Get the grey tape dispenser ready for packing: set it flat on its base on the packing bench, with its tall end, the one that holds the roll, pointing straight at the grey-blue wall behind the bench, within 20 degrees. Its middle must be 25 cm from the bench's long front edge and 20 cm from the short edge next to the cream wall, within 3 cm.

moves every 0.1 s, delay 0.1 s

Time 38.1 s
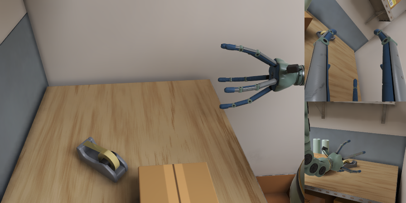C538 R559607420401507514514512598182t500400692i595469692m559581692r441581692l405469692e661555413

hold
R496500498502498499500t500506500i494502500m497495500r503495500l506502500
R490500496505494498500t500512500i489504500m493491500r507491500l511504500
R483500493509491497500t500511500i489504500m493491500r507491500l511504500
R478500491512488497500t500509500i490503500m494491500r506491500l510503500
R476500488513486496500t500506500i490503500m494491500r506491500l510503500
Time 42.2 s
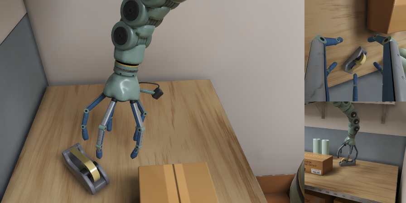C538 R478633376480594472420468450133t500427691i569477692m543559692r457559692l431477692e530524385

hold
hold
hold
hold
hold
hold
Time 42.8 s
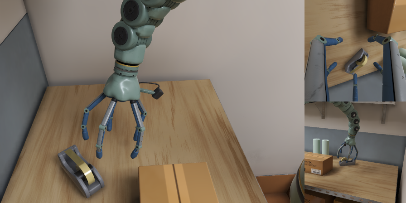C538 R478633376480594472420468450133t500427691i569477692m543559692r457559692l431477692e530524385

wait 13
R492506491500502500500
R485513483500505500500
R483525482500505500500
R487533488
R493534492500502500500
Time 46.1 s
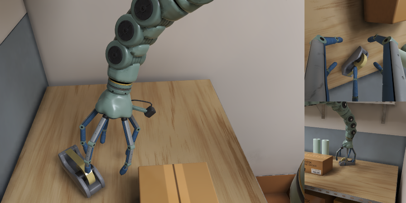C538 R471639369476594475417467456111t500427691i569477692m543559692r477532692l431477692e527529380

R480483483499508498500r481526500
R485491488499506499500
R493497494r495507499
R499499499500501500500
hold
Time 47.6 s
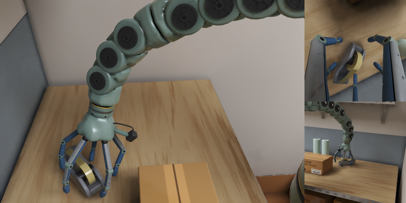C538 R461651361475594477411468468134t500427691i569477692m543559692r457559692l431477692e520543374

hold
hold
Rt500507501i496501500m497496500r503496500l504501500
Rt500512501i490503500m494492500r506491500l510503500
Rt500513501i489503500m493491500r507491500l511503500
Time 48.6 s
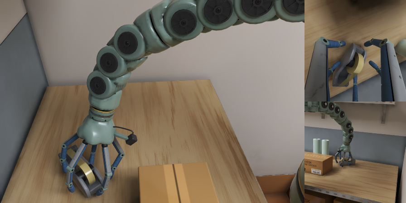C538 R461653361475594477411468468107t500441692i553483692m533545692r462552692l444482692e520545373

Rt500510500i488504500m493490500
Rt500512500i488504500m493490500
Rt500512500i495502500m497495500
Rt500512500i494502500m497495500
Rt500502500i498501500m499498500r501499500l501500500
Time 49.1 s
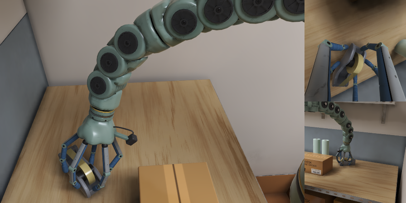C538 R461653360475594477411468468086t500455692i535488692m522530692r462553692l442481692e520545373

Rt500511497i480506495m488484495r512483499l520507498
Rt500529490i459513483m474465483r528461492l544514491
Rt500545481i441519468m464450468r540445481l564521479
R500496501i440519467l564521478
R500489501r537449482
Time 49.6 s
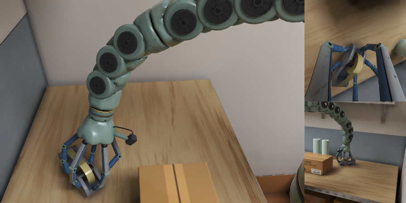C538 R460653360475594477411468468074t500462691i533489691m519527691r466547691l445482691e520545373

R500480500t500542483r535451483l565521478
R500472499m466452469l565520478
R501475500
R500485501
Ri440519467m466451469l565520478
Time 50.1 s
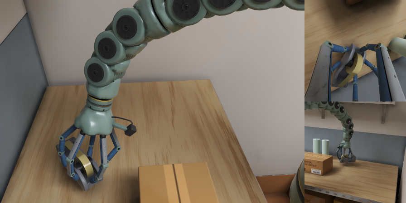C538 R460643360475594477411468468072t500462690i532489691m519526691r466546691l445482691e520536373

Ri440518467m466451469l565519477
Ri440518467m467451469l565519477
R501498502501501501500i440518467m467451469l565519477
R505497510501505501500i440518467m467451469l565519477
R511496519501510500500i440518467m467451470l565519478
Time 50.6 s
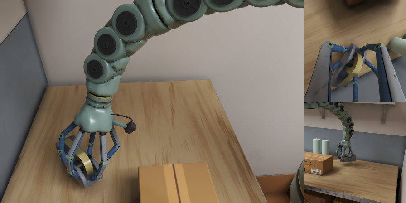C538 R460643360475594476411468468072t500462690i532489691m519526691r466546691l445482691e520535373

R515496528502515500500i440518467m467451470l565518478
R515496533502518500500i440518467m467451470l565518478
R517496533502519499500i440517467m468450469l566518477
R517497532502520498500i440517467m468450469l566518477
R516497530502520498500i440517467m468450469l566518477
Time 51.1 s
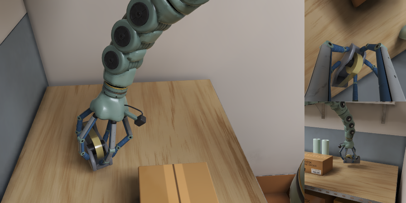C538 R466642373471594484406469489072t500462690i532489691m519526691r466546691l445482691e525529377

R514497529502520498500i440517467m468450469l566517477
R514498528501520498500i440517467m468450470l566517478
R513499526501520498500i440517467m469450470l566517478
R513499525502520498500i440517467m469450470l566517478
R512499525502519498500i439517467m469450470l566517478
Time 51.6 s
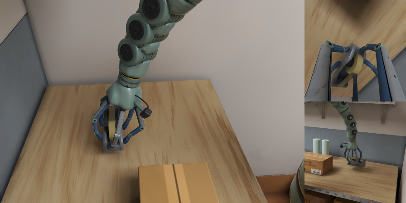C538 R475642391471596497408473527072t500462690i532489691m519526691r467546691l445482692e528525381

R512499525501519498500i439517467m469450470r535452484l566517478
R512500524501520498500i439517467m469450470l566517478
R512500523501520499500i439517466m469450470r534452484l566516478
R512500522501520500500i439517466m469450470l566516478
R512500522501520500500i439517466m469450470l566516478
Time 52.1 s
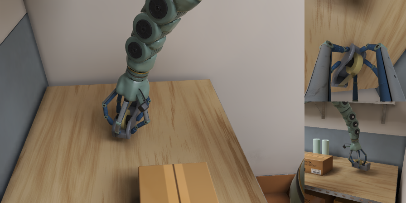C538 R482643404475597507422476558072t500462690i532489691m519526691r467546691l445482691e530525384

R512500522501519500500i439517466m470450470r534453484l566516478
R511500521501519500500t500543483i439517466m470450470l566516478
R511501520501520500500i438517466m470450471l566516478
R510501520502520500500i438517466m470450471l566516478
R510501519502520500500i438517466m470450471l566516478
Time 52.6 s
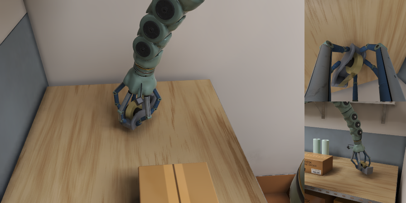C538 R488644416479596515448475582072t500462691i532489691m519526691r467546691l445482691e532526388

R510501518502520501500i438516466m470450471r533453485l566515478
R509502518502520501500i438516465m470450471l566515478
R509502518502520500500i438516465m470450471r533454485l566515478
R508502519502520500500i438516465m471450471l566515478
R507502519502519500500i438516465m471450471l566515478
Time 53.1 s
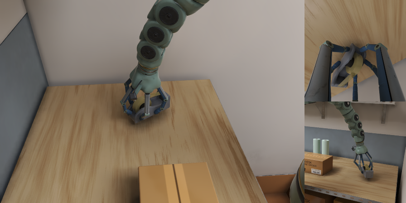C538 R494646427485596524481473595072t500462691i532490691m519526691r466546691l445482691e533529391

R507503518502519500500i437516465m471450471l566515478
R508505516501520500500i437516465m471450471r533454485l566515478
R507506515501520500500i437516464m471450471r533454485l566515478
R505506513501517499500t500544482i437516464m471450471r533455485l566514478
R504506509500512499500i437516464m471450471l566514478
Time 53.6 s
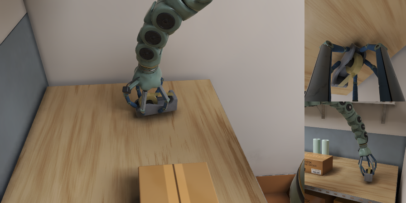C538 R498648435493595529513472595072t500462691i532490691m519526691r466546691l445482691e532535394

R501506505500506500500i437516464m471450471l566514477
R502507501i437516465m472450472r532455486l566514478
R502505499501500499500t500543483i437516465m472450472l566514478
R501500499501500498500i437516465m472450472l566514478
Ri439515466m472450471r532455486l566514478
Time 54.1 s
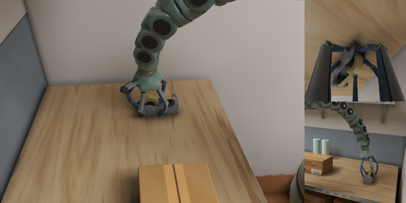C538 R499653439497595530527472592072t500462691i532490691m519526691r466546691l445482691e532539396

R500500499i438515466m472450472r532455486l566514478
R500500499500500499500i438515466m472450472r532455486l566513478
Ri438515466m472450472r532456486l566513478
Ri438515466m472449472l566513478
R500502499500500499500t500523493i466508487m485472489r517477496l535507493
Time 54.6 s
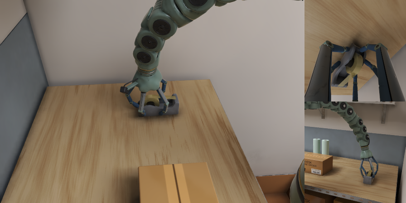C538 R499653439498595530527472592072t500462691i532490691m519526691r466546691l445482691e532540396

Rt500499500i500500501m500500501r500500501l499500500
R500502499i501500500m500501500r500501500
Rt500499500i502499500m501501500l498499500
Rt500499499i503499500m501501499r500500499l499500500
R500502500t500498500i504499501m501501500r499501500l498499500
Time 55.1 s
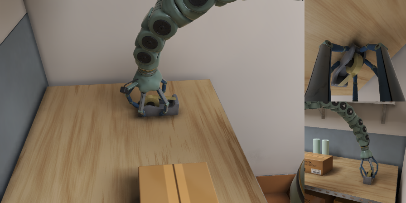C538 R499653439498595530527472592078t500460691i532489691m520528691r464549691l442481691e532540396

Rt500488500i516495501m508511500r496506500l492497500
Rt500482501i529491501m513519500r492512500l485495500
R500498500t500480501i538488500m515521501r489516500l482494500
R500489500t500483501i523493500m513518500r490514500l484495500
R500478499t500486500i511496500m510514500r493510500l488496500
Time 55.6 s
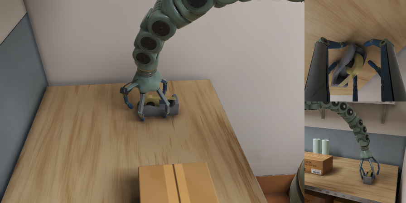C538 R499653439499596530527472592114t500441691i559481692m533545692r456560691l428477692e531540396

R500469497r497504500l495498500
R500462495r500499500l500500499
R499454495l503501500
R499454494r502497500l504501500
R499458495r502497500l504501500
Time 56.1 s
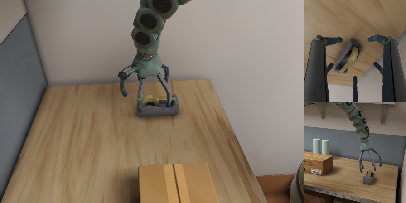C538 R499638438498595530527472592141t500428691i570477691m543559692r450568691l419474691e532524393

R499471496r503496500l505501500
R499486498r503496500l504501500
Rr503496500l504501500
R500501500r503496500l504501500
Rl505502500
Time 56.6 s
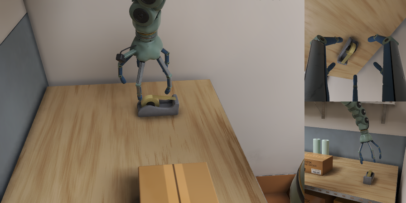C538 R499623435498595530527472592136t500427691i570477691m543559692r455563691l425476691e533514390

Rr502498500
Rl503501500
hold
hold
hold
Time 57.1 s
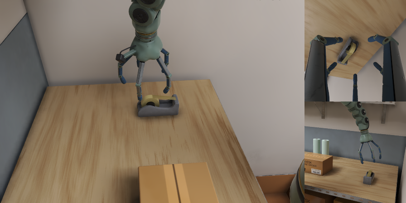C538 R499623436499596530527472592134t500427691i570477691m543559692r457559691l430477691e533514390

hold
hold
hold
hold
hold
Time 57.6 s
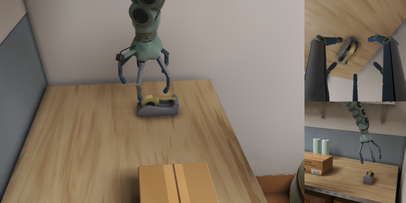C538 R499623436499596530527472592134t500427691i570477691m543559692r457559691l430477691e533514390

done
